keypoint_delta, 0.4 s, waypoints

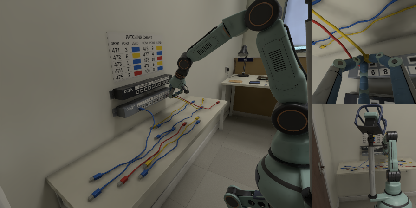R 90 281 954, -23 84 48, -97 -24 -5, 9, tips 0 -8 146, 16 10 144, -8 5 146. Base. Camera 413, -2 33 94, 100 6 0

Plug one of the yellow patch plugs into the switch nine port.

R500501504485498498502502498t500510494i485489491m506502498 B500500500
